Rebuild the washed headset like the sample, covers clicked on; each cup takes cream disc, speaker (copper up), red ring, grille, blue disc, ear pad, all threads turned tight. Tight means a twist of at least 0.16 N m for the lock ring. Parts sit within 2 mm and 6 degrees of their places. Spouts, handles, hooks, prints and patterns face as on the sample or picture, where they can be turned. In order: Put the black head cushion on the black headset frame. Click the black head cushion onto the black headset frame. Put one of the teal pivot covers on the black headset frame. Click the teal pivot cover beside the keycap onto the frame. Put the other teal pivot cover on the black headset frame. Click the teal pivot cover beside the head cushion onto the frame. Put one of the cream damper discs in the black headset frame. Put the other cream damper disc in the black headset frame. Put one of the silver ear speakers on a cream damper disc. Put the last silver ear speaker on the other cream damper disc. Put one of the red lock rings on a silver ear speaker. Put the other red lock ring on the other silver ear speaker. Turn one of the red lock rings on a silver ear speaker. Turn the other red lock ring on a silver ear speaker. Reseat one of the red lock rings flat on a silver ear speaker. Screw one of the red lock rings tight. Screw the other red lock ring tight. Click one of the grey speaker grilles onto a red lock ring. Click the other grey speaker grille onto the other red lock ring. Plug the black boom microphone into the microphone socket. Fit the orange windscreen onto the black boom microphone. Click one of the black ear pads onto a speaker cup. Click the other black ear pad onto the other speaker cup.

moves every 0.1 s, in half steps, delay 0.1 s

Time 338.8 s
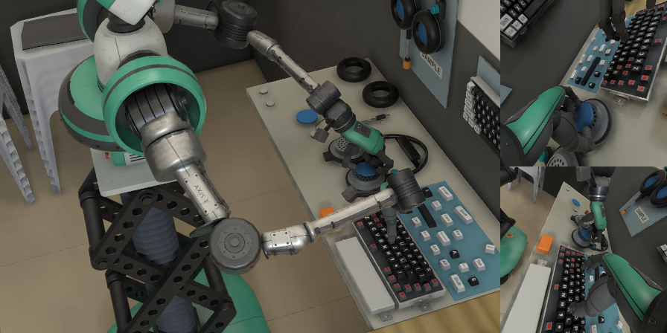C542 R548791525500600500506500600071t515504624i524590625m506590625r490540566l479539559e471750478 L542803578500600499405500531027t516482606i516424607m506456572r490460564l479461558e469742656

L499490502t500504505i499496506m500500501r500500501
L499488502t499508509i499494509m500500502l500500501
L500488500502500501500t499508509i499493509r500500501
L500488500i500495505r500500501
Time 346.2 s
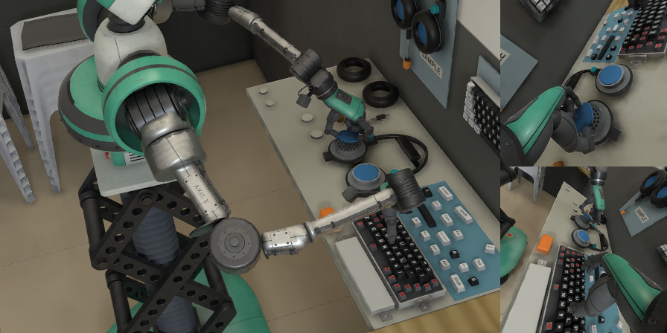C542 R548791525500600500506500600071t515504624i524590625m506590625r490540566l479539559e471750478 L534800607499600499405499531027t516482606i516424608m506456572r490460564l479461558e458739681

hold
hold
L498504499
L498510499
L498514499500502500500
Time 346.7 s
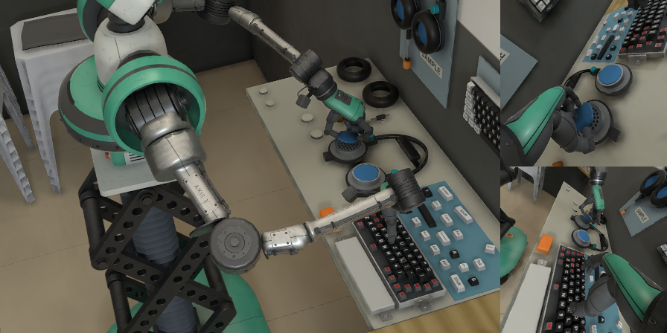C542 R548791525500600500506500600071t515504624i524590625m506590625r490540566l479539559e471750478 L534802606499600499405500531027t516482606i516424608m506456572r490460565l479461558e457739680

L500512500
hold
L498502499
hold
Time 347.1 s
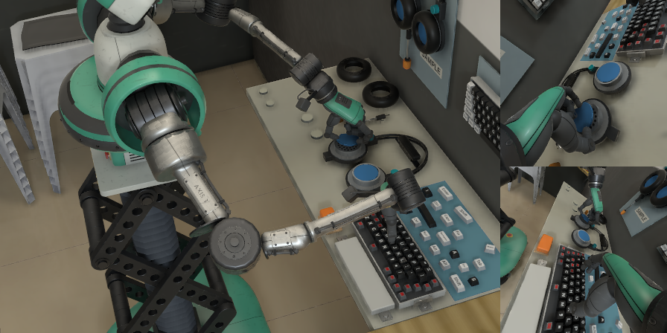C542 R548791525500600500506500600071t515504624i524590625m506590625r490540566l479539559e471750478 L534803606499600499405500532027t516482606i516424608m506456572r490460565l479461558e457740680

hold
L500496500500498500500
L500492503t500502503i499498503m500500501
L499490502t500505507i499494507r500500501l500500501
L500488500t499508509i499492509m500500502
